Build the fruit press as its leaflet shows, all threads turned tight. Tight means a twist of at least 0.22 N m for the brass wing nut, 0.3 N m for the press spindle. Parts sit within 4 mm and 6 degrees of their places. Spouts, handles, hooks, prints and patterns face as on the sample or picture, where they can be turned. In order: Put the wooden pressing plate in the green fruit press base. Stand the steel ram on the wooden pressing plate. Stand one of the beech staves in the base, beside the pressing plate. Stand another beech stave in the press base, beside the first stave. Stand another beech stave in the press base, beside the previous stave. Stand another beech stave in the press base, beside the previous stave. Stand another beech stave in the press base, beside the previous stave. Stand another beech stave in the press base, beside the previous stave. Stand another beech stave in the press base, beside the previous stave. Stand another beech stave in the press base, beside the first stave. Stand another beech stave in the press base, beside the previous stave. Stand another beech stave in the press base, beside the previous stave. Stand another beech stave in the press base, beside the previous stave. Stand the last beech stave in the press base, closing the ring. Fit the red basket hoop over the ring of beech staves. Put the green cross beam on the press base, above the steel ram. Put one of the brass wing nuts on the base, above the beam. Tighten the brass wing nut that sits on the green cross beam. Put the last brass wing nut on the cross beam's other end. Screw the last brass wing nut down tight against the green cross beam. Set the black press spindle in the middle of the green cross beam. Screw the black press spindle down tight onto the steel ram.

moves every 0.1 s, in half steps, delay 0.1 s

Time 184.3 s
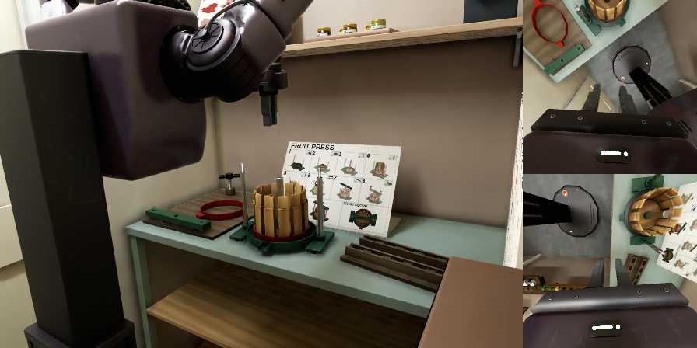C514 R506521476500600501545499589020e541438409 L449508502500600500530500405034e372435505

R505424439e492484434 L500502500500502500509
R504442449e492490449 L497520514500516500500
R503460463e489490462 L494540529500530500500
R500480481e488492481 L493548535500536500500
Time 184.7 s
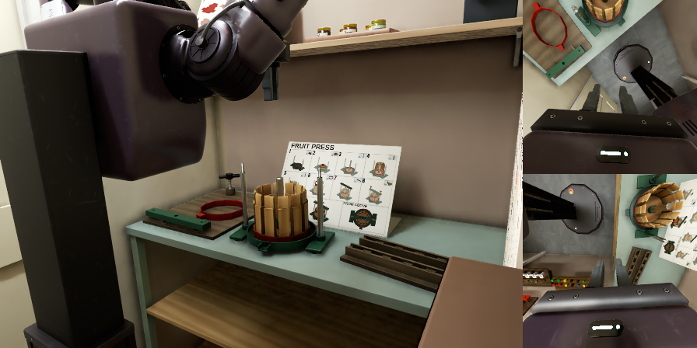C514 R507508465500600501545499589020e539435395 L449512505500600500519500402043e373436507

L492550537502538499500
L491550536502538499500
L492548533500536500500
L494548532500538500500
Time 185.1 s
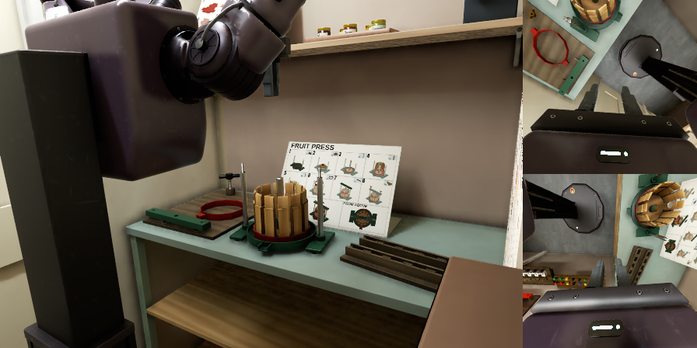C514 R507507465500600500545500589020e539435394 L448523514500600500490500400043e373440511

L494548532502538499500
L492548533502538499500e506524525
L493548535500538500500e508528528
L493548535500536500500
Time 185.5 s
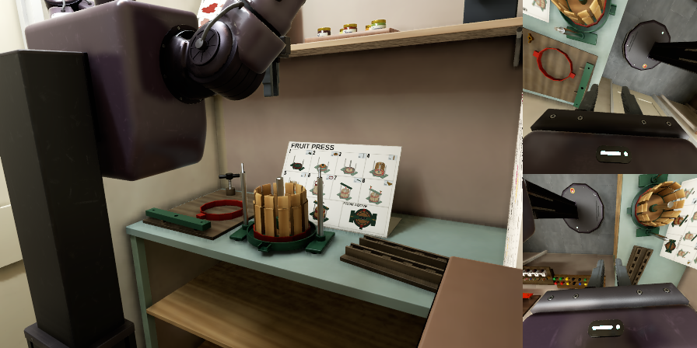C514 R507507464500600500545500589020e539435394 L446534521500600499462500408043e374445516

L493548535502536499500
L493548535502538499500e507530524
L495548534502538499500e508538528
L495548534502538499500e506542529
